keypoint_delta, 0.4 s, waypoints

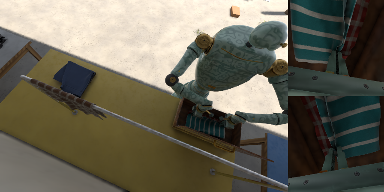R 479 1026 293, -1 100 -4, -36 -4 -93, 9. L 701 1028 210, -1 100 -4, 36 4 93, 3. Base. Camera 1073, 6 92 40, 100 -6 0

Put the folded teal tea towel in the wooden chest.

R502502506508499519500501497 L502502504511499525497501491 B500500500
